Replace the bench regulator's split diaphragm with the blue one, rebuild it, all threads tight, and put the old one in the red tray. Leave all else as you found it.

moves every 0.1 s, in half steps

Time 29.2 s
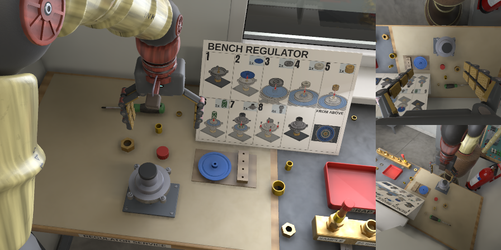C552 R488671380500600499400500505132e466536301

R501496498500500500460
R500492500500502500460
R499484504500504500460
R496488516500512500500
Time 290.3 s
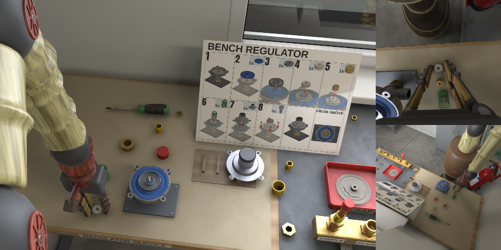C552 R442733360500600500401500512030e447563330

hold
hold
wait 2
R502496499500500500494
hold
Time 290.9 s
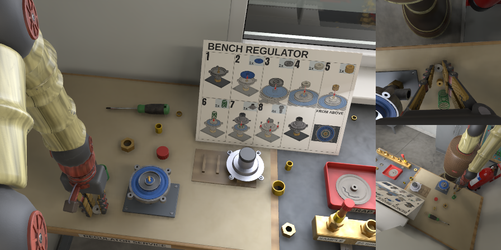C552 R442733360500600500401500512023e447563330

hold
R501498498
hold
hold
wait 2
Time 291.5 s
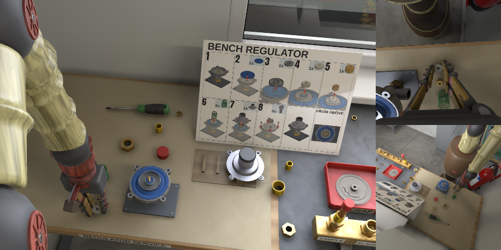C552 R442733360500600500401500512023e447563330

R501478498
R501458498
R502434499
R503424497
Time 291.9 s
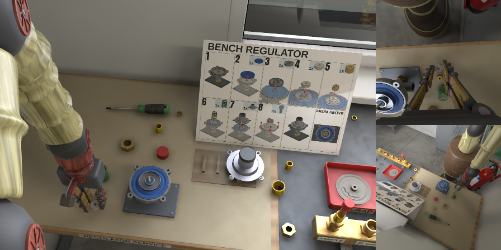C552 R442724360500600500401500512023e448558325

R508426500
R518436503
R536450510
R556460515
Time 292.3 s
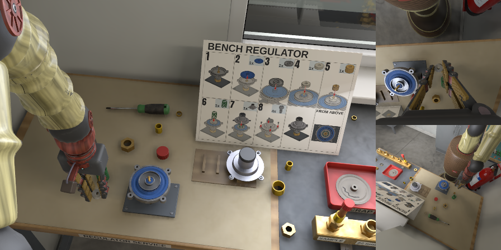C552 R447712361500600500401500512023e452550315

R578464518
R590462523500500500500
R592462521
R585466519
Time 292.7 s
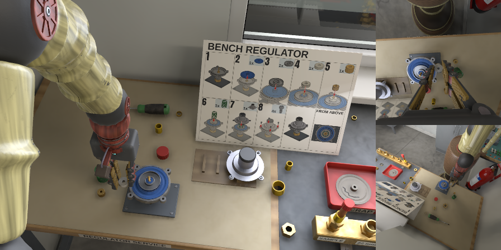C552 R464705366499600500401499512023e460546312

R574470516
R561476515
R545486512
R533498507
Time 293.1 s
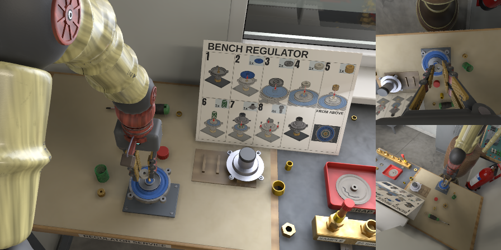C552 R476702369499600500401499512023e465545311

R520506503
R508508500
R501506498
hold
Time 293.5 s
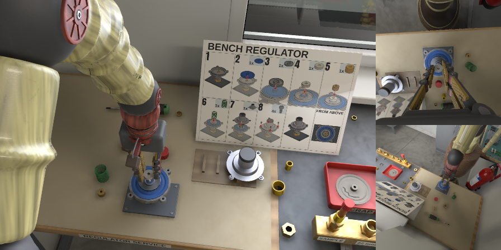C552 R477703369500600500401500512023e466546313

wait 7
R501498498
R501500498
R501504498
R499508498
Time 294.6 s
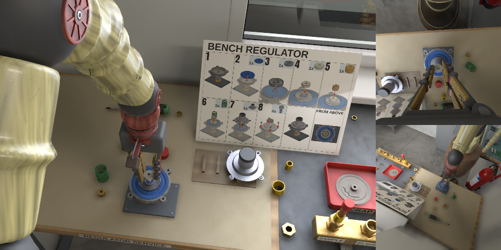C552 R477704369500600500401500512023e467547313

R499508498
R501508498
R501508498
R501508498
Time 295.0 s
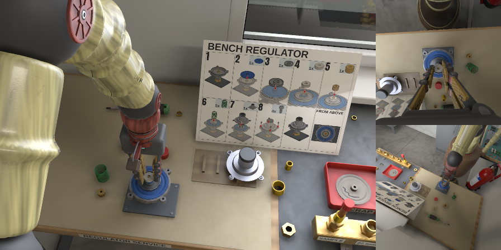C552 R477706369500600500401500512023e467548315

R499508498
R501508498
R501510498
R501508498
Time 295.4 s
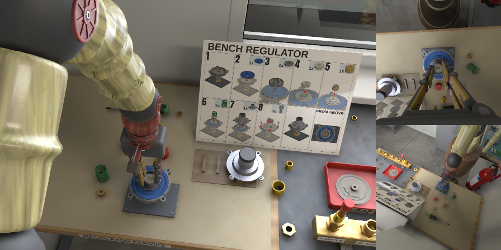C552 R477709369500600500401500512023e467549317

R499506498
R501498498
hold
hold
hold
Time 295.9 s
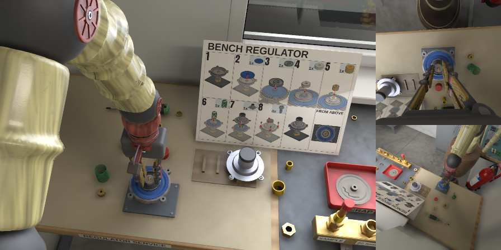C552 R477709369500600500401500512023e467550317

hold
hold
R499498498500500500513
R499496498
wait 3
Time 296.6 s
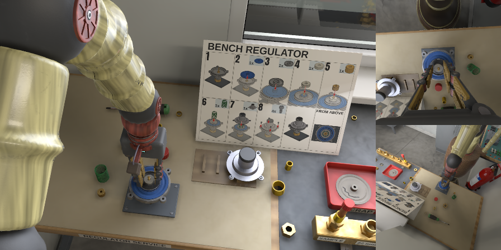C552 R477709369500600500401500512033e467550317

hold
hold
hold
R502478499
R499458498500500500494
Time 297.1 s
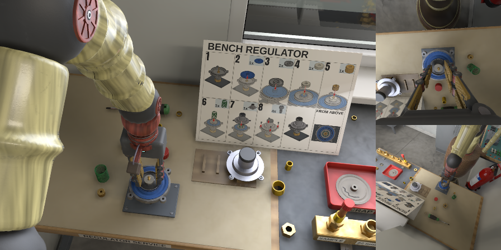C552 R477708369500600500401500512036e467549316

R496450499
R489456497
R473476502
R457496502
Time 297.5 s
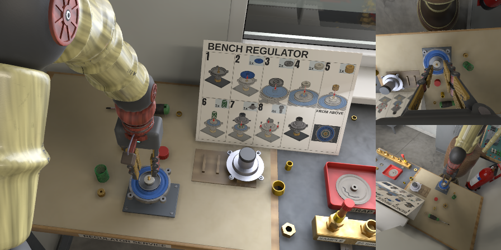C552 R475700369500600500401500512030e465545310

R437516504
R423524506
R410532506
R404536506
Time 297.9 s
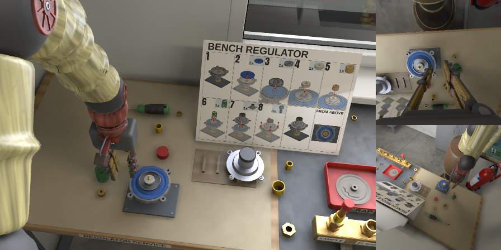C552 R460705371501600499401501512030e458547315

R412544505
R430552504
R454560501
R475560499
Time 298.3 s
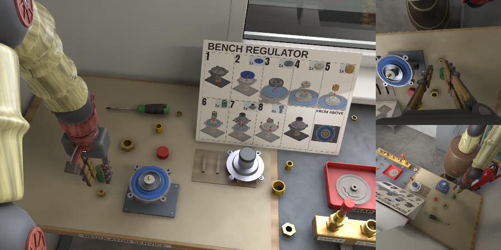C552 R445716372501600499401501512030e450554323

R491556498
R499548498
R501534498502500501500
R501520498
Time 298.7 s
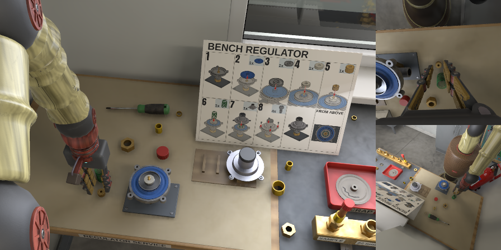C552 R443726372500600499401500512030e449561331

R501508498
hold
hold
hold
R501508498
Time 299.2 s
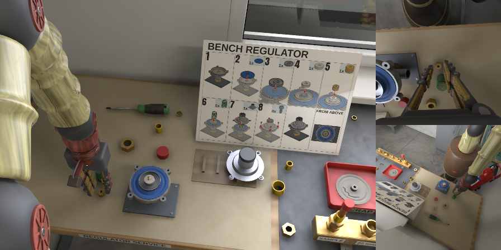C552 R443728372500600500401500512030e449562331

R501518498
R503522495500498500500
R501514498
R501506498
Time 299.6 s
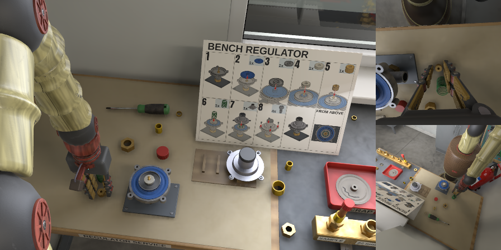C552 R443732372500600500401500511030e448565334

hold
hold
R501498498500500500480
hold
R502498499
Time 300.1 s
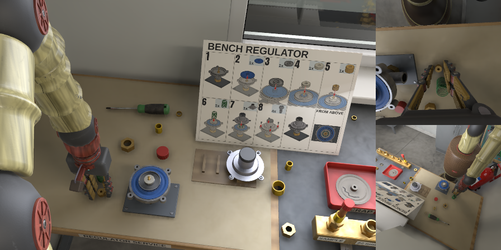C552 R443732371500600500401500511030e448565334

hold
hold
hold
hold
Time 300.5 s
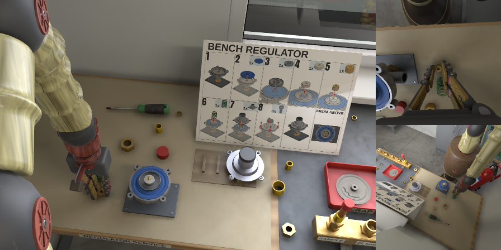C552 R443732372500600500401500511019e448565335

hold
hold
hold
R501478498
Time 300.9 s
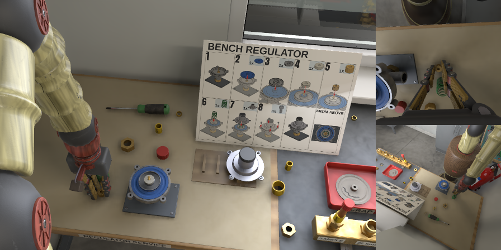C552 R443732372500600500401500511018e448565335

R501456498
R501432498
R503422497500498500500
R508428500500486500500
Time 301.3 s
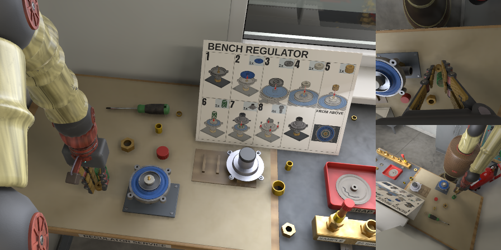C552 R443721372500600501401500510018e449557326

R516442497498468501500
R529460498500442500500
R538474495500418500500
R544480495499404498500
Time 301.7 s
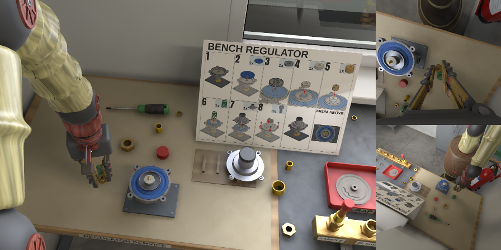C552 R448712371499600500404500473018e453551320

R547478496499398498500
R547476496501394498500
R548476494502394499500
R548476494501394498500
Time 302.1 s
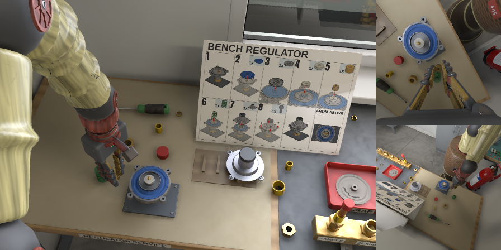C552 R457708371499600500447500415018e458549317

R548478494499394498500
R546478495499394498500
R547478496499394498500
R547476496501398498500
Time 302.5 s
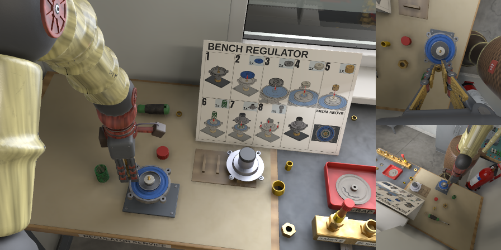C552 R467704370500600500519500402018e462547314

R544478495501404498500
R538480495502414499500
R532484495500426500500
R524492497499444498500
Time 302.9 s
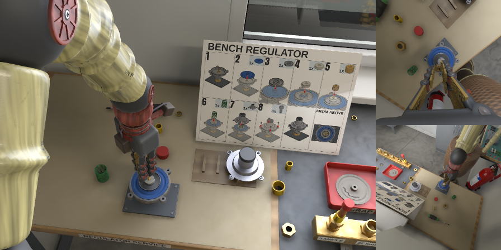C552 R475701369499600500572501431018e465545311

R518502497499462498500
R510508497500478500500
R503510497500490500500
R501506498
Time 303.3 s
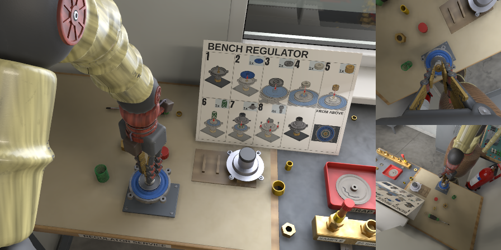C552 R477702369500600500584500446018e466546312

hold
hold
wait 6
R501498498
R501502498
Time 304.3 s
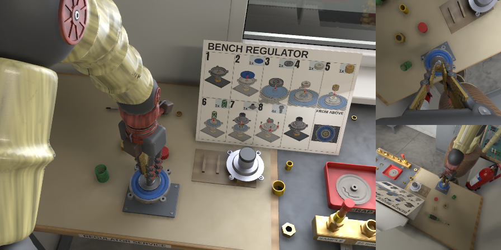C552 R477703369500600500584500446018e466546312

R501504498
R499506498
R499506498
R501506498
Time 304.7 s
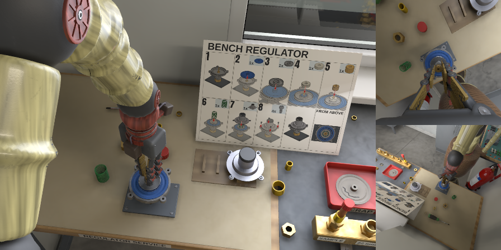C552 R477705369500600500584500446018e466547314

R501504498
R501506498
hold
R501496498
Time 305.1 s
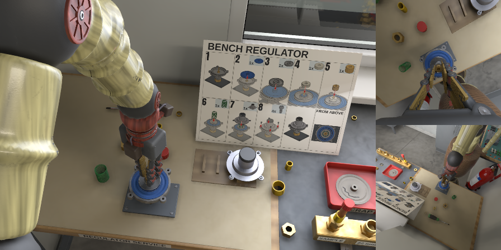C552 R477706369500600500584500446018e467548315

hold
hold
hold
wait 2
R501498498500548500500
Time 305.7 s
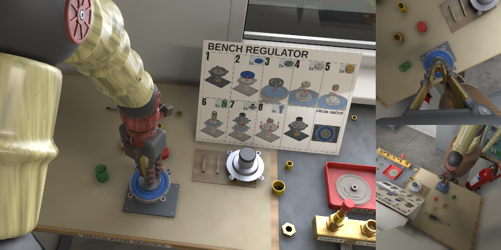C552 R477706369500600500584500446018e467548314

R501498498500594500500
R501498498501618502500
R501498498501620502500
R501498498500620500500
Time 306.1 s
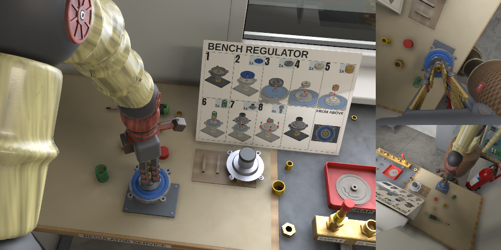C552 R477706369500600500525500403018e467548314

R501498498500620500500
R501498498501620502500
R501498498501620502500
R501498498501620502500
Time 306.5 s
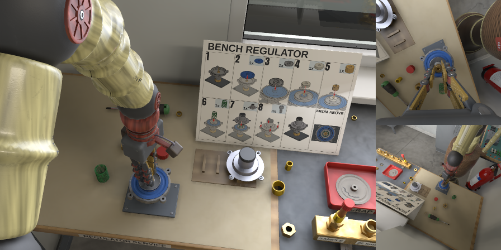C552 R477706369500600500444500417018e467548314

R501498498501620502500
R501498498501620502500
R501498498501620502500
R501498498501620502500
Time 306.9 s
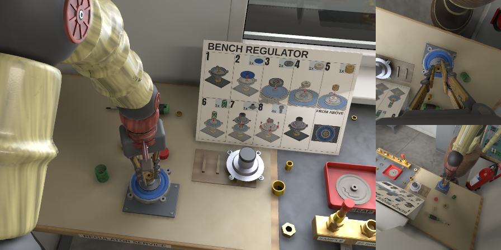C552 R477706369500600500401501487018e467548314

R501498498501620502500
R501498498501620502500
R501498498501620502500
R501498498501620502500
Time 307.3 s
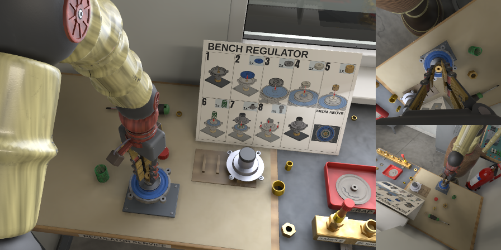C552 R477706369501600500425501566018e466548314

R501498498501620502500
R501498498501620502500
R501498498501620502500
R501498498501620502500
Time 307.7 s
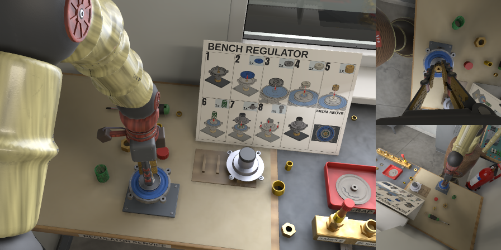C552 R477706369500600500500500600018e467548315

R501498498501620502500
R501498498500620500500
R501498498500620500500
R501498498500618500500
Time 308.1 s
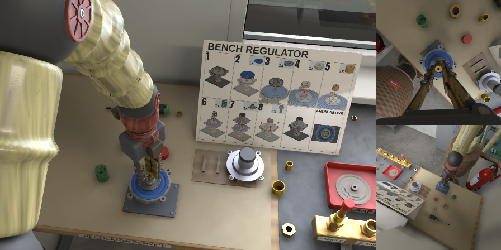C552 R477706369500600500575500566018e467548315

R501498498500612500510
R501498498500572500509
R501498498500530500500
hold
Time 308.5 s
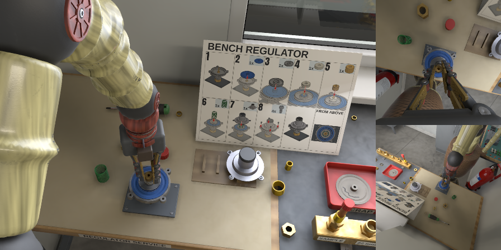C552 R477706369500600500598500519020e467548315

hold
hold
R499498498500492500500
R499496498500452500500
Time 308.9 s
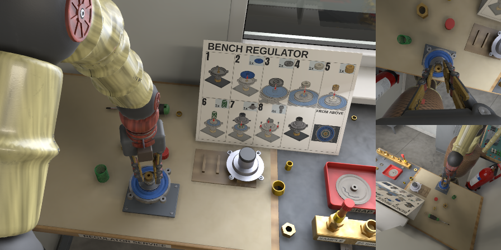C552 R477706369500600500598500520027e467548315

R501496498500410500500
R502496499500386500500
R501496498500380500500
R501496498500380500500
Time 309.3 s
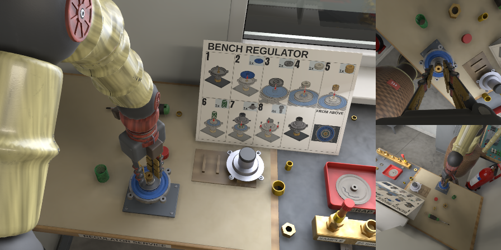C552 R477706369500600500560500580027e467548315

R501498498502380499500
R501498498502380499500
R501498498500380500500
R502496499499380498500
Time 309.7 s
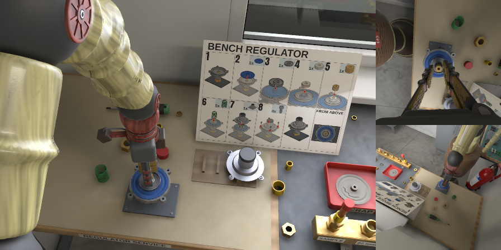C552 R477706369500600500480500598027e467548315

R502496499500380500500
R501496498500380500500
R501498498500380500500
R501498498501380498500
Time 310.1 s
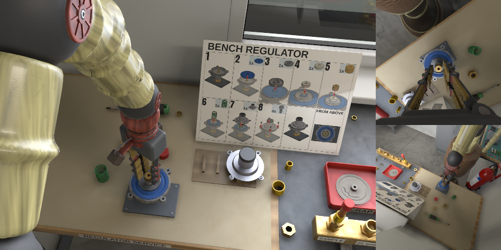C552 R477706369500600500413500549027e467548315

R502498499502380499500
R502496499500380500500
R502496499500380500500
R499498498501380498500
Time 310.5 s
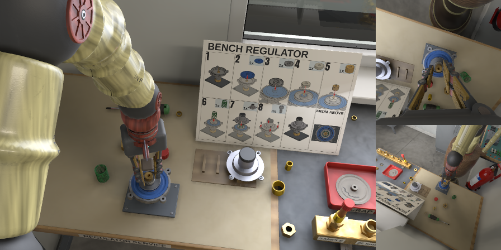C552 R477706369500600500406500467027e467548315

R499498498501380498500
R499496498499380498500
R500496500500382500500
R499498498500382500500
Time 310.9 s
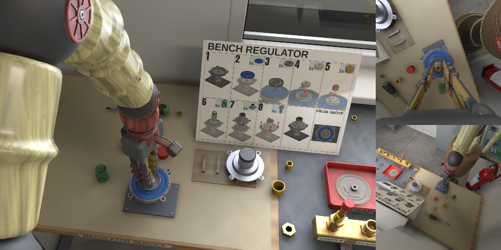C552 R477706369500600500462500407027e467548315

R501498498500380500500
R501496498500380500500
R501496498502380499483
R499498498502380499500
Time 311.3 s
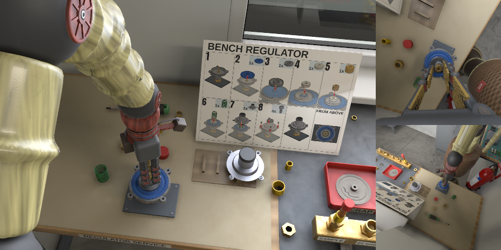C552 R477706369500600500544500410027e467548315

R499498496502388499500
R499498498500428500500
R501496498500470500500
hold
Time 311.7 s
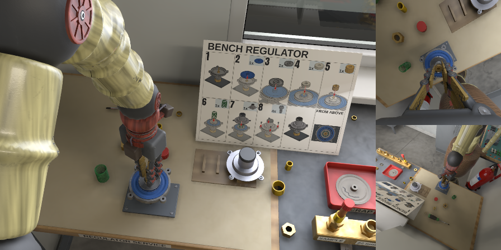C552 R477706369500600500584500446019e467548315

hold
hold
hold
R502496499500548500500
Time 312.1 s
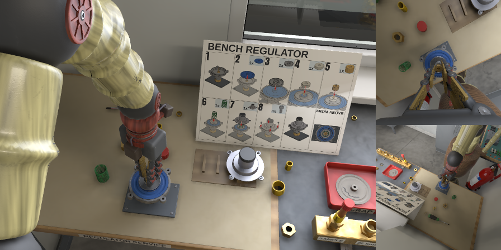C552 R477706369500600500584500446018e467548314

R502496499500594500500
R502496499500618500500
R502496499500620500500
R502496499500620500500
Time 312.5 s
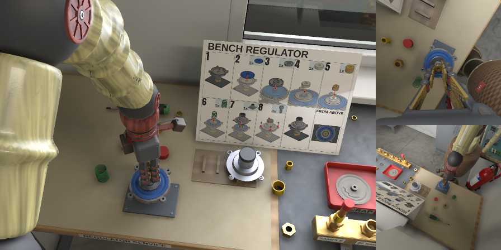C552 R477706369500600500526500403018e467548315

R501496498501620502500
R501496498501620502500
R501496498501620502500
R501496498500620500500
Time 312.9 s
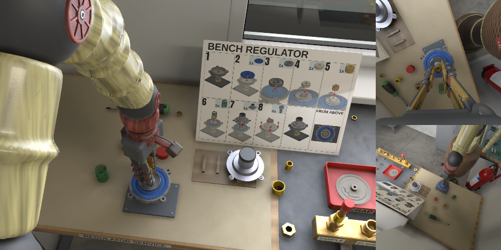C552 R477706369500600500444500417018e467548314

R501496498499620502500
R501496498501620502500
R501496498501620502500
R501496498501620502500
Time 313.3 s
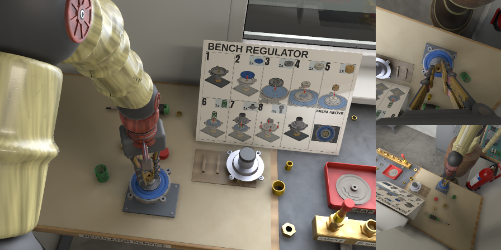C552 R477706369500600500401500487018e467548315

R501496498501620502500
R501496498501620502500
R501496498501620502500
R501496498501620502500
